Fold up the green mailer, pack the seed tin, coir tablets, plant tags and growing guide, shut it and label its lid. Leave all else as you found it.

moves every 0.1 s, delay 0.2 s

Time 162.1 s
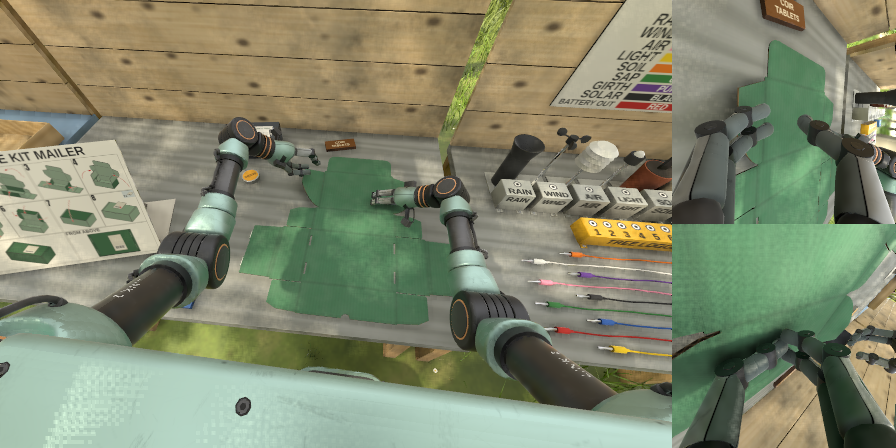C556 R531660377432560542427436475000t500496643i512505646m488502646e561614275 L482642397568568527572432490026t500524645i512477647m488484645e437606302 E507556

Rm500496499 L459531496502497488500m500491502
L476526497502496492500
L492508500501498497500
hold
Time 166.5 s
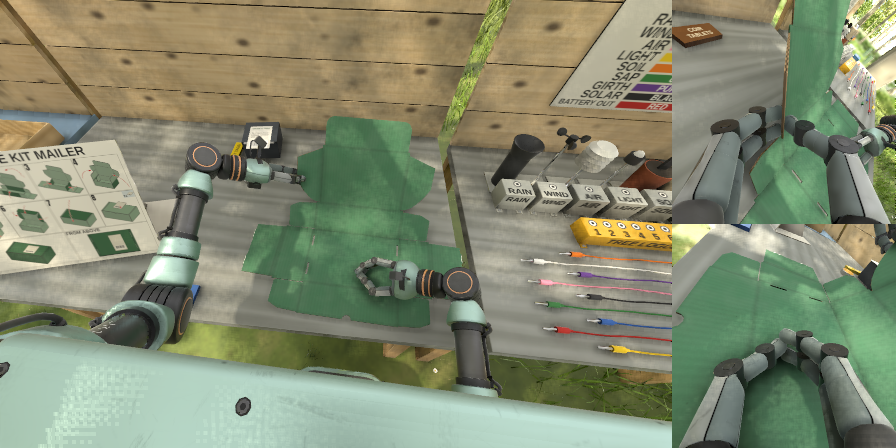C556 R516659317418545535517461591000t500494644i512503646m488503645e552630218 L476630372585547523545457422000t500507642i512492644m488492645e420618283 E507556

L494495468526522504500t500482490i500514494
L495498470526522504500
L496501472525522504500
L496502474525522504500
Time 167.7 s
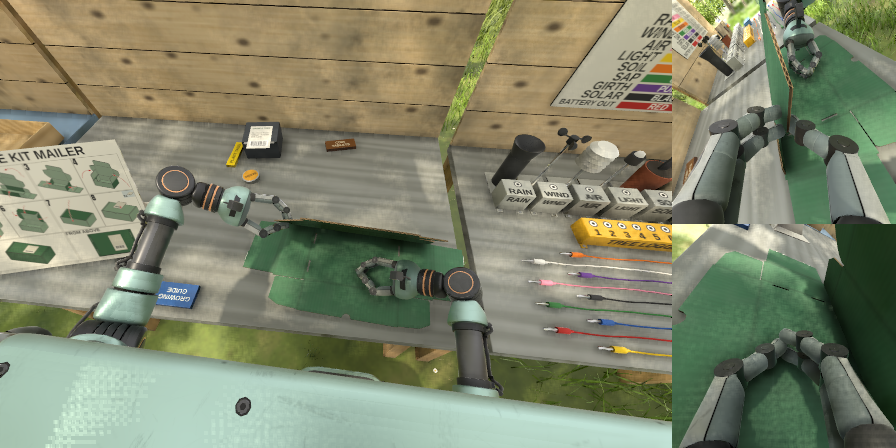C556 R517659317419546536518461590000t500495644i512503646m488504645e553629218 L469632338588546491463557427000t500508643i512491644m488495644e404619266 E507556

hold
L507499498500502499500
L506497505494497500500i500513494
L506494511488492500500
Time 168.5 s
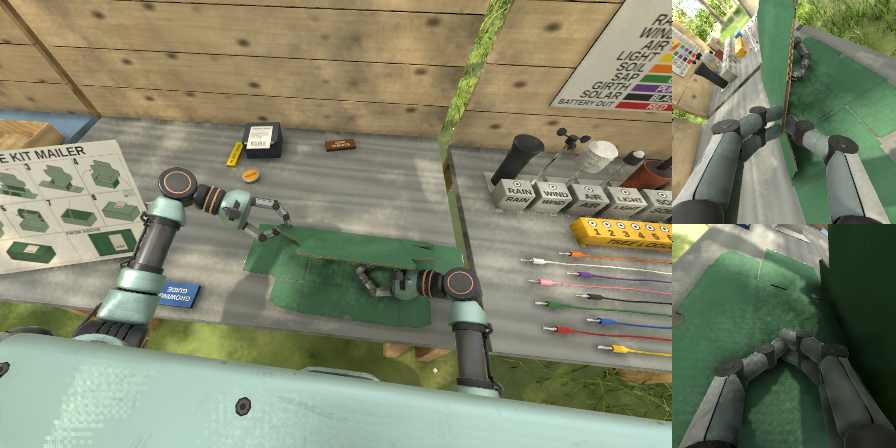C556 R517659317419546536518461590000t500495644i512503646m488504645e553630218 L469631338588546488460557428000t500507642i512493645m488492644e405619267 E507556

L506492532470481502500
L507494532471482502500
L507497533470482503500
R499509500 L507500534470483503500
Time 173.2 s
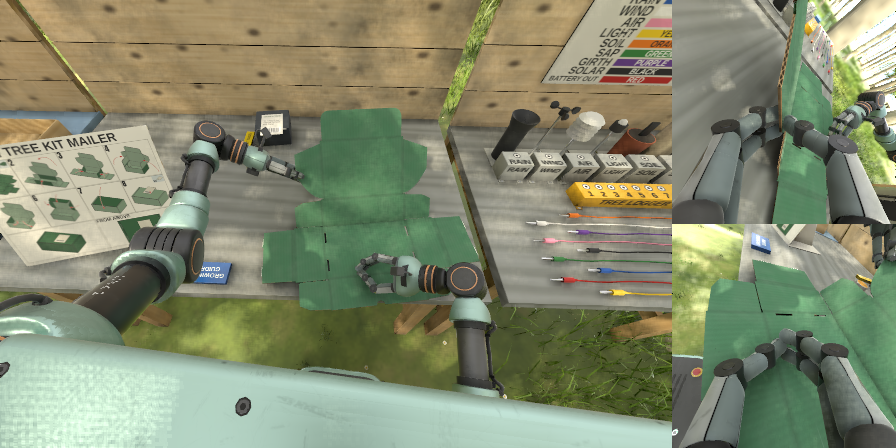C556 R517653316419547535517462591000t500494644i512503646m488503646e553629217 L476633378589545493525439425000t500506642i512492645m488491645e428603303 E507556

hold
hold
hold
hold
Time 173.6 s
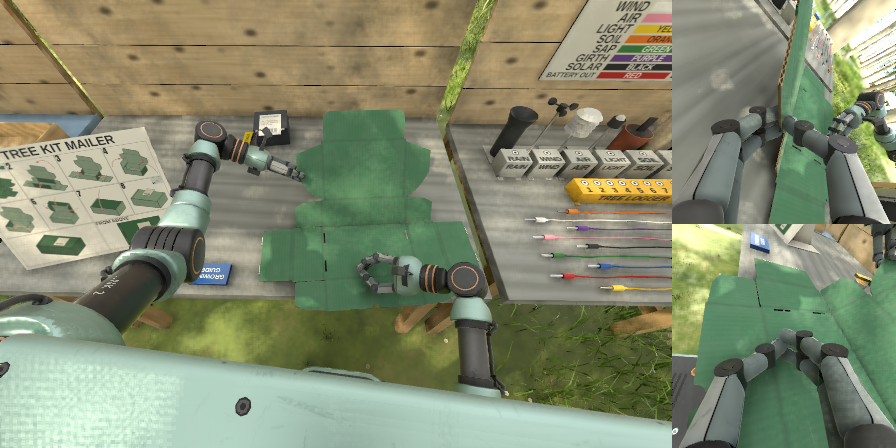C556 R516654316419547534517463591000t500494644i512503646m488503646e550629217 L475632378589546493525439425000t500506642i512492645m488491645e425603302 E507556

hold
hold
hold
hold
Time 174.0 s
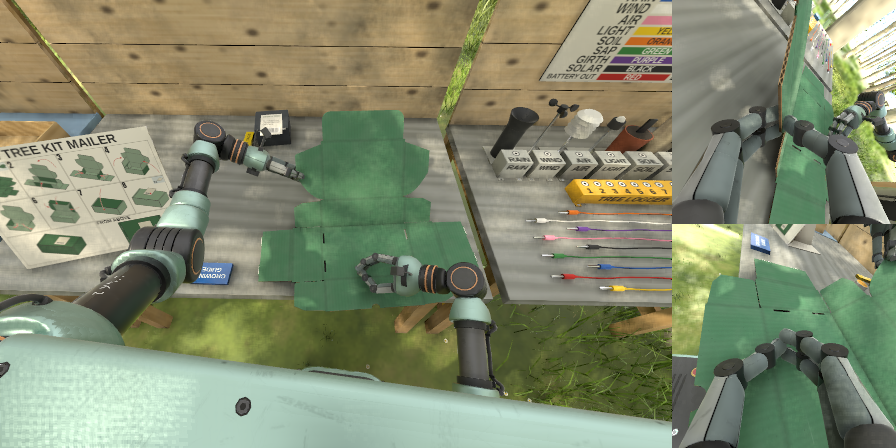C556 R516654316419547534517462591000t500494644i512503646m488503646e552629217 L475633378589545493525439425000t500506642i512492645m488491645e427603302 E507556

hold
Li500514494 B500498502
L500499499500501500500 B501496503
B501494505
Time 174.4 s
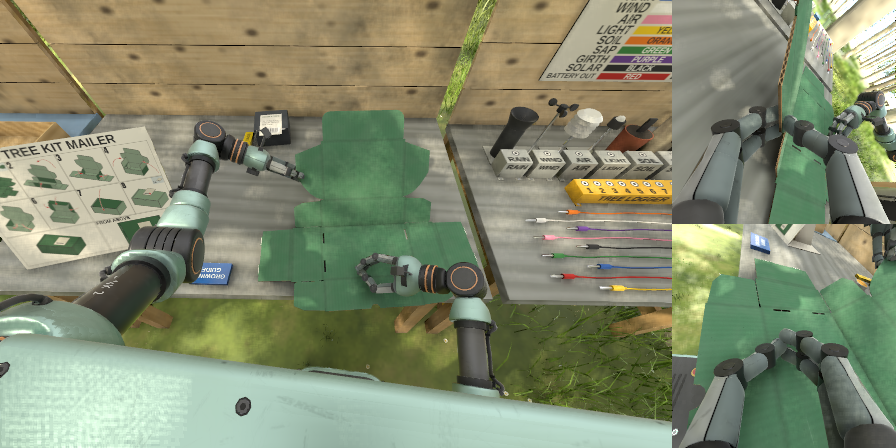C556 R516654316419547534517463591000t500494644i512503646m488503646e551629217 L475633378589545493525439425000t500506642i512492645m488491645e426603302 E507556

L501498500500502500500 B502492507
B502490509
L500498500500502500500 B502488510
L501499500500502501500 B502487511
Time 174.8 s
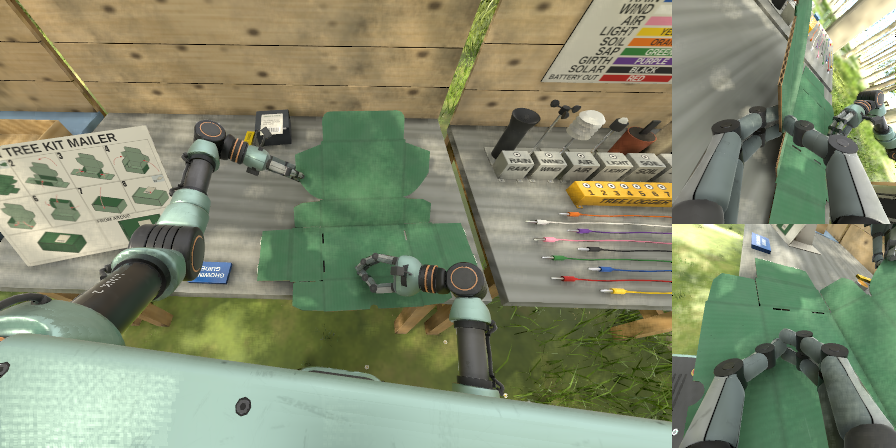C556 R516654316419547534517463591000t500494644i512503646m488503646e551629217 L475633378589545491524439425000t500506642i512492645m488491645e427602303 E507556

L501498500500503500500 B503485512
L500499500500503500500 B503484513
L500499501500503500500 B503484513
L500499500500503501500 B503484514
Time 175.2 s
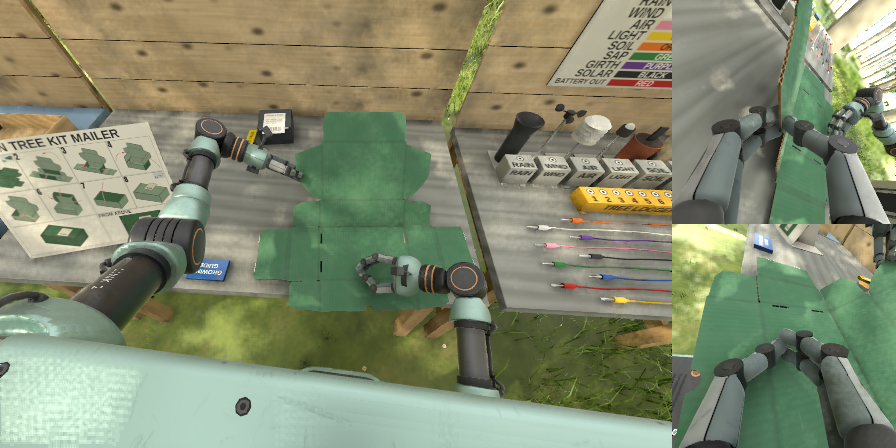C556 R516654316419547535517462591000t500494644i512503646m488503646e552629217 L475633379588545489522439424000t500506642i512492645m488491645e428599306 E507556

L500498500500503501500 B504484514
L500498500500503500500 B504484514
L500498500500503500500 B503484513
L500499500 B503485512
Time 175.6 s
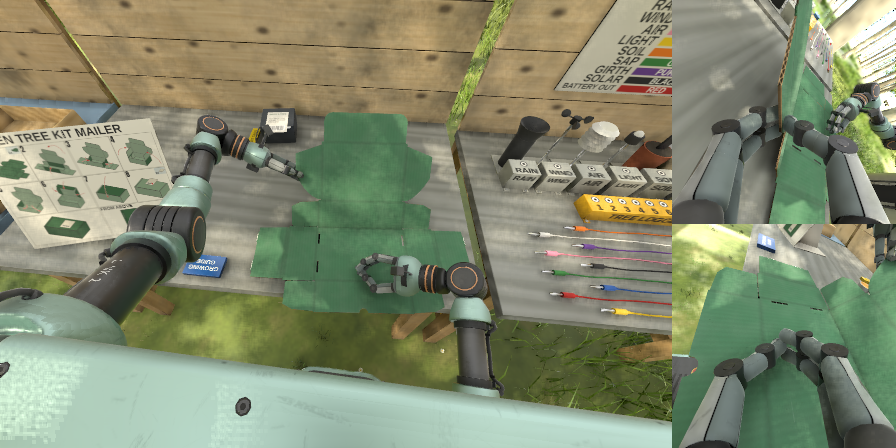C556 R516654316419547534517462591000t500494644i512503646m488503646e551629217 L475633379588546485519439423000t500506642i512492645m488491645e429595309 E507556

L500498499500502501500 B502487511
L500498500500502500500 B502488510
L499499500500502500500t500483491m500517491 B502489509
B502491507
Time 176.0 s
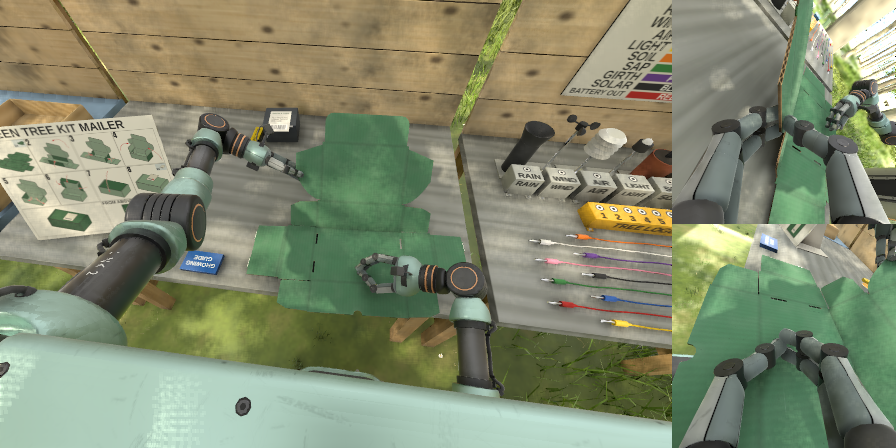C556 R516654316419547534517463591000t500494644i512503646m488503646e551629217 L475633380587546482516439423000t500506642i512492645m488491645e429590312 E507556

L500498499500501501500 B501494505
B501496504
hold
hold
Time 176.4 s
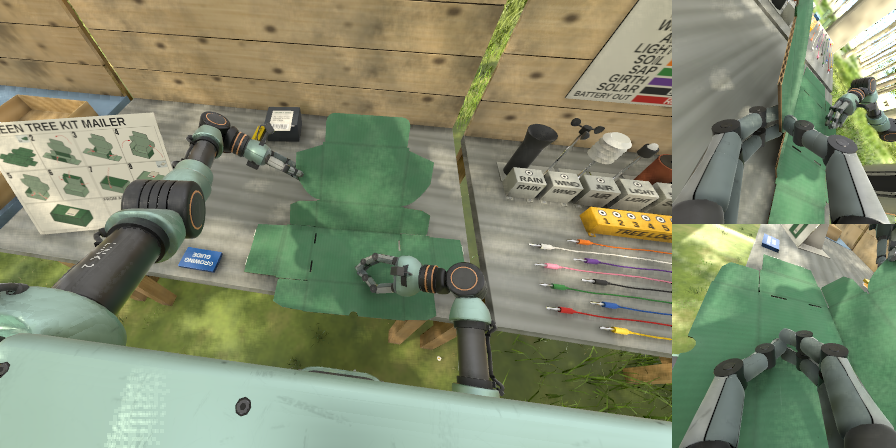C556 R516654316419547534517463591000t500494644i512503646m488503646e551629217 L474633380587546480515439422000t500506642i512492645m488491645e430586315 E507556

hold
R502506474512500498500t500499500m500499500 L501498497501499500500t500489494i500509496m500511495
R505512450524499496500t500494500i500505500m500506500 L502498496502498500500t500497499i500502499m500503499
R511516439528500494500t500487501i500514501m500515501 L502497493502497500500t500501500i500499500m500499500
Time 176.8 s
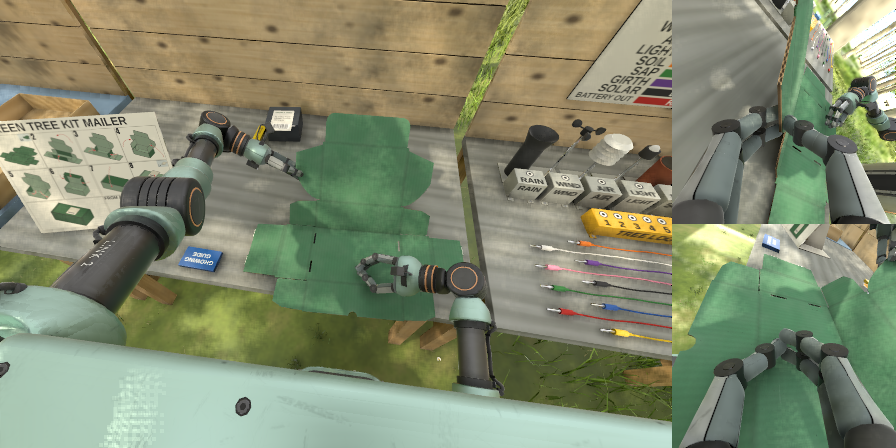C556 R516654316419547534517463591000t500494644i512503646m488503646e551629217 L474633380587546480514439422000t500506642i512492645m488491645e430585315 E507556

R517516445527501492500t500484501i500519500m500519500 L503496494502497499500t500502500i500498500m500498500
R519514456521502491500t500488501m500515501 L503498496501497499500t500503500i500497500m500497500
R517512467515502492500t500489501i500509500 L503499498501497500500t500506500i500494500m500495500
R511509479509501494500t500486503 L503500498502497500500t500512502i500490501m500490501
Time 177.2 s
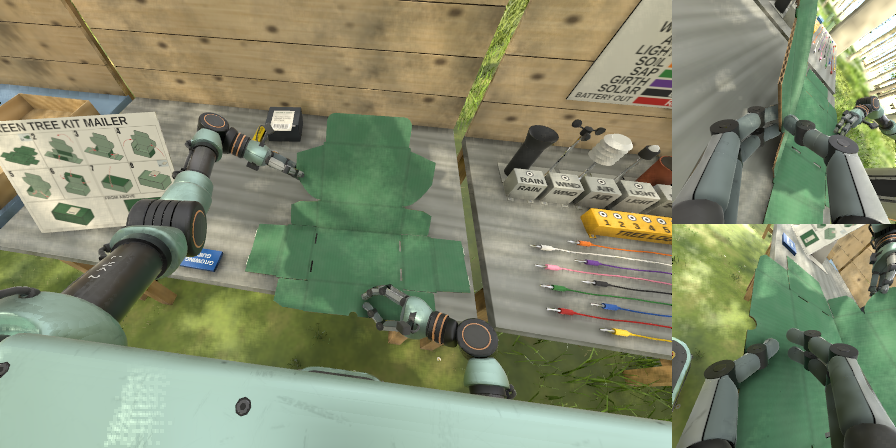C556 R520659296423539550512432572012t500486644i512514647m488515646e556621190 L475632380587546484517441421001t500508643i512490646m488489645e429594310 E507556

R506506489t500485503m500501500 L503499498502497500500t500511502i500491501m500492501
Rt500495501 L502498497502497499500t500508502m500494501
R501500498t500501500 L501498496502497499500t500504501i500497500
Rt500503500 L498498496502497500500
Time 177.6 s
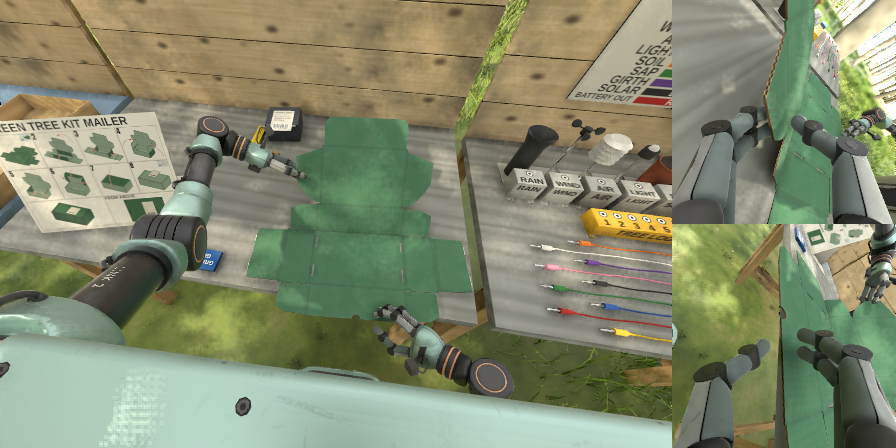C556 R524662286427538557507421562032t500474645i512523646m488523647e560614178 L476632379588546489520442421020t500518644i512481646m488481646e428599306 E507556

Rt500503500 L496498497501496500500t500502500
L492499498501496500500
L489499499501496500500
L484498499502496500500
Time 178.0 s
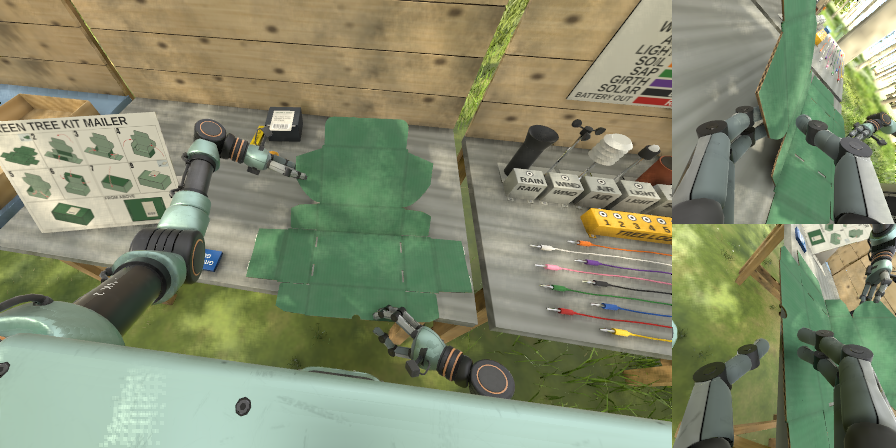C556 R524662286427538557507421562031t500475646i512523646m488523647e561614178 L476632378589546494524444421027t500522645i512478647m488478647e426604302 E507556

L482498498502496500500
L481498497501496501500
L483497495501497501500t500497500i500504500m500504500
L489496488503500501500t500496500i500505500m500505500
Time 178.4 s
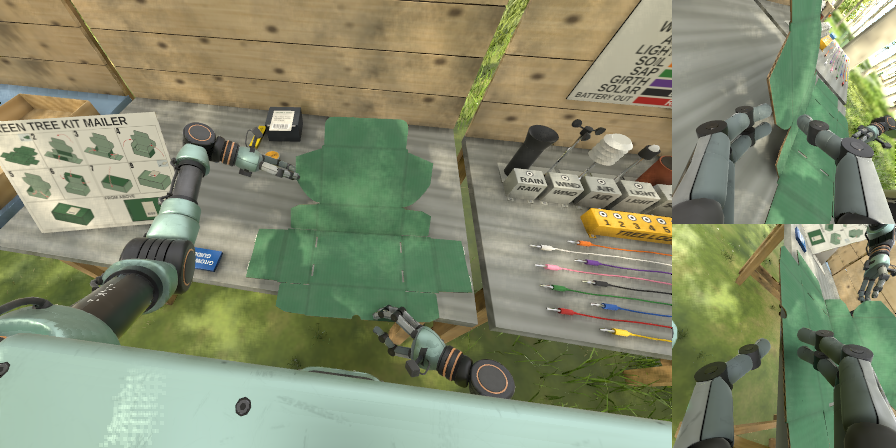C556 R524662286427538557507422562030t500476646i512523646m488523647e561614178 L470631378589546500528446421028t500523645i512478647m488478647e421606298 E507556

L496495481505504502500t500496500i500505500m500505500
L503495473506507503500t500496500i500505500m500505500
L510496469506509503500t500496500i500505500m500505500
L516501470506509503500t500496500i500505500m500505500
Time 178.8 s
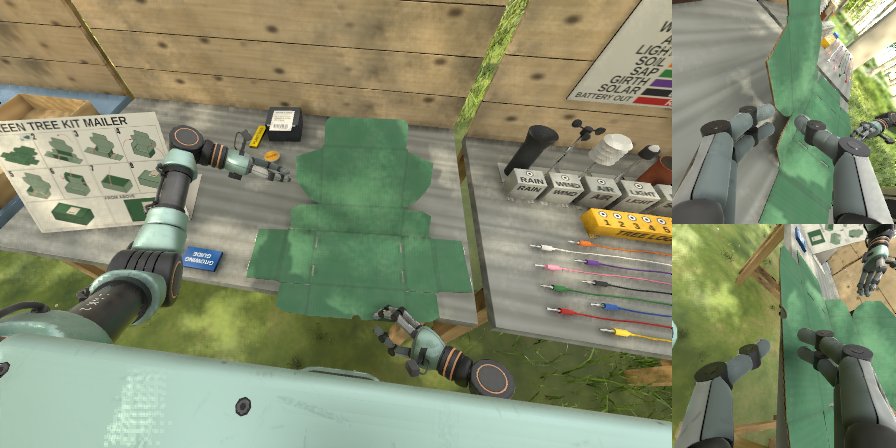C556 R525662286427538557507422562030t500476646i512523646m488523647e561614178 L465630374588548502530450419020t500520645i512483647m488483647e416609293 E507556

L521507474507509503500t500496500i500505500m500505500
R500499500 L525513478508508504500t500496500i500505500m500505500
R500499502 L528517480509508504500t500496500i500505500m500505500
R501499507 L530517482509507504500t500496500i500505500m500505500
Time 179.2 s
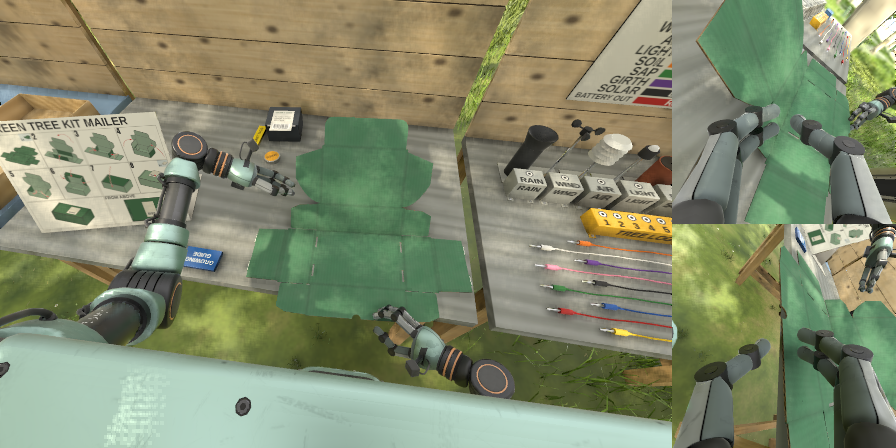C556 R525662286427538557507422562030t500476646i512523646m488523647e561614178 L470631363585552497522459412010t500515645i512488647m488488647e417614286 E507556

R502499513 L531517482510507504500t500496500i500505500m500505500
R502498518 L531516481511506504500t500496501
R502494519499500500500 L530515481512506504500t500496501
R501488514497500500500 L532513479513506504500t500498499i500503499m500503499
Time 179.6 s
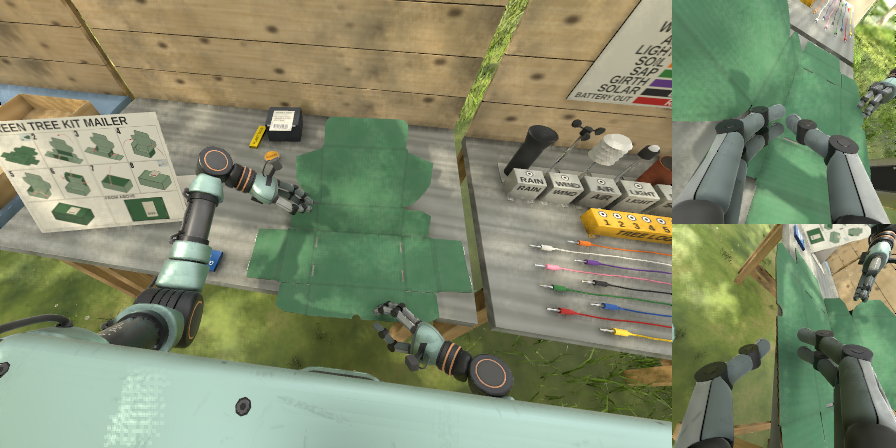C556 R525662289427538557507422562030t500476646i512523646m488523647e561615181 L482639355582557496514472405000t500510645i512494647m488494647e426620280 E507556

R501483508495501500500t500504500i500496500m500495500 L531510479513506504500t500491496i500507497m500507497
R501480506493501500500t500505500i500495500m500494500 L530509479514505504500t500486492i500511494m500511494
R501480507493500501500t500505500i500495500 L528508480514505504500t500481489i500515492m500515492
R500487505495500501500t500505500i500495500m500494500 L522507484512503504500t500488494i500509496m500509496
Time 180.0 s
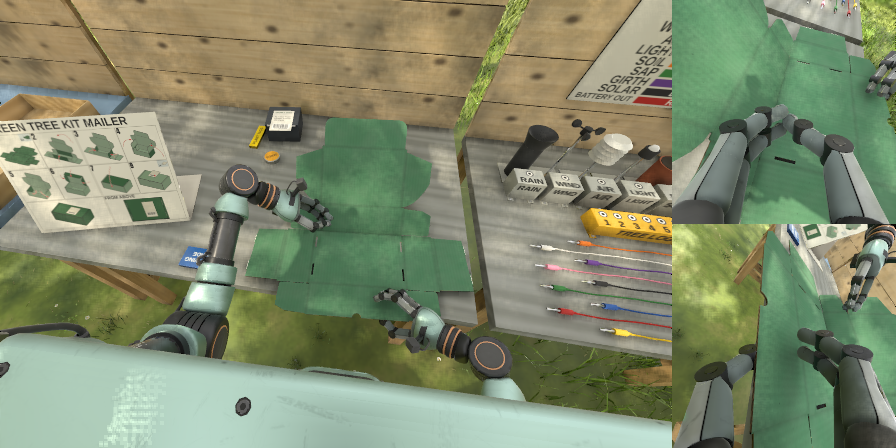C556 R525658295427540556507424565028t500477646i512522647m488522647e561618185 L494644347579562499507490401000t500506645i512497646m488497646e437626270 E507556

R500494502t500505500i500495500m500494500 L516506488509502504500t500495498i500504499m500504499
R499498500499500500500t500505500i500495500m500494500 L510508491507501502500t500501500i500499500m500499500
Rt500505500i500495500m500494500 L505509494504501501500t500501500i500499500m500499500
Rt500501500i500495500m500499500 L502512496
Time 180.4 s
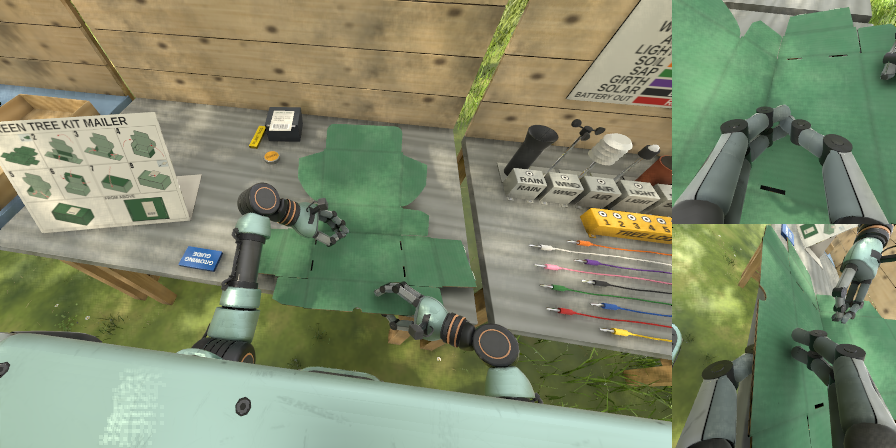C556 R526653298427543553508429570015t500483646i512516647m488514647e562620188 L503648340575566507502508400000t500504644i512498646m488498646e449628259 E507556

Ri500495500m500499499 L500513499501500500500
Rt500500499i500495500 L499514500i500501500m500501500
Ri500495500 L499513499
Rt500506498i500497499m500495498 L500513499
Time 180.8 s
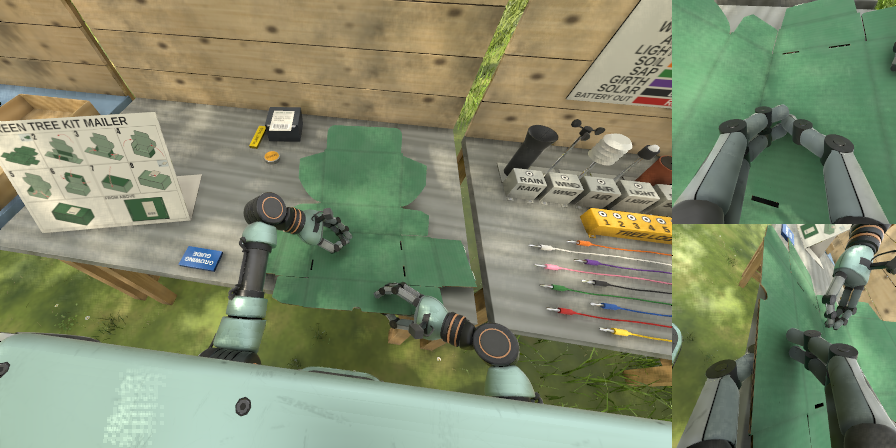C556 R526653298427544552508429570010t500485646i512510647m488513648e563620188 L505653339575566509501512401000t500506644i512497646m488497646e451628256 E507556

Rt500515494i500492495m500488495 L500513499
Rt500522490i500487493m500483493 L499516498
Rt500522488i500487493m500484492 L499520497
Rt500522488m500482492 L499520497
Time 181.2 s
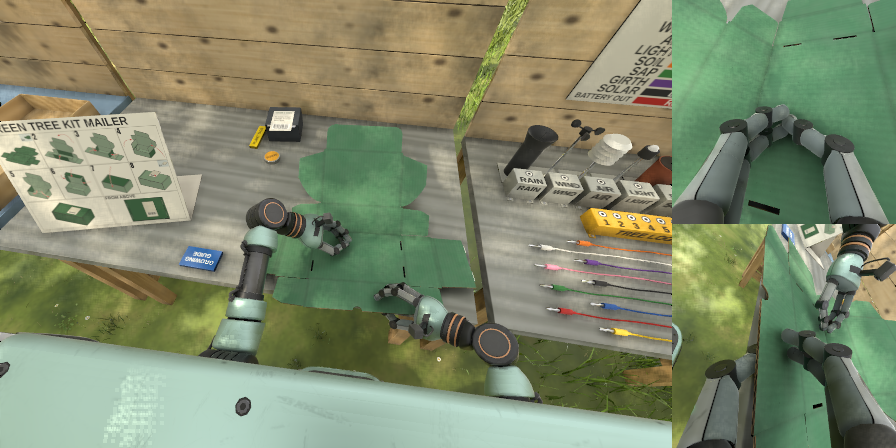C556 R526653298427544552508429570003t500487645i512504645m488510646e563620189 L505657340575565510502513401000t500506645i512497646m488499645e450628256 E507556

Rt500522487m500484492 Lm500498502
hold
Rm500485493
R500495501498500500500 Lm500497503
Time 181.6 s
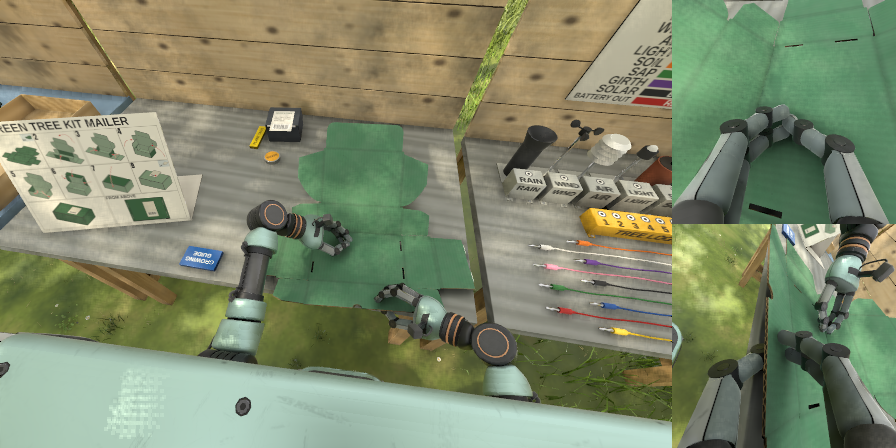C556 R526654298427544553508429570000t500489645i512501643m488507645e562620189 L505658341576564511502514401000t500507645i512498646m488500643e450629256 E507556

R500492507487500500500
R501488514475501500500 Lt500499499
R502486519468502499500
R502486523466503499500
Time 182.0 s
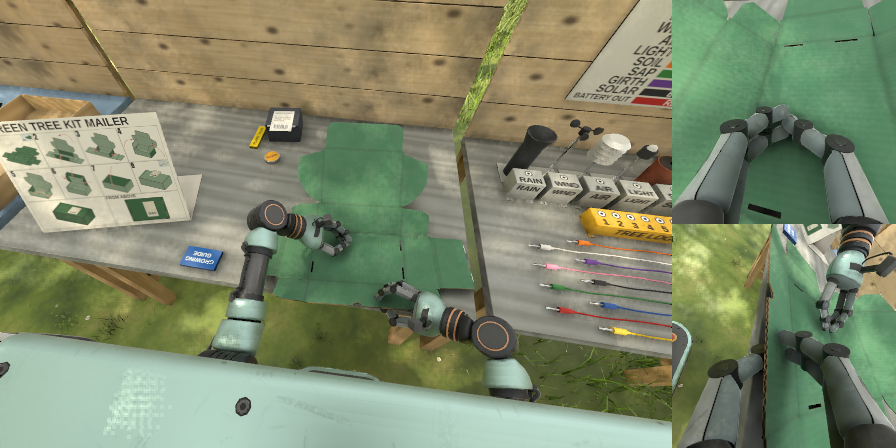C556 R525653300427549547508437578000t500489645i512501643m488507645e562621192 L505658341576564511502514401000t500506644i512498646m488499643e450629257 E507556

R502489527467502500500
R502492530467501501500i500488494m500489494
R502497533467500502500
R502501534467500503500
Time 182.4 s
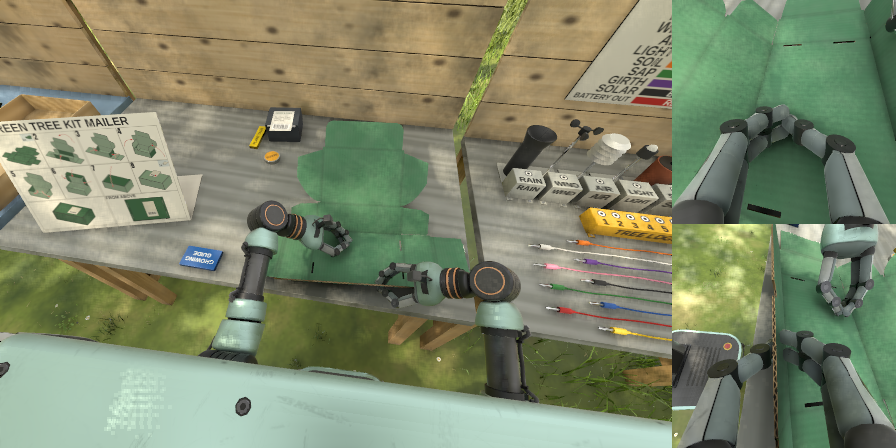C556 R527649307427565522511479597000t500489645i512502644m488504644e560629215 L505658341576564511502514401000t500506644i512498646m488499643e450629257 E507556

R501504533470500502500i500486492m500492496
R500505528476501502500
R497501518487501501500i500484491m500493497
hold
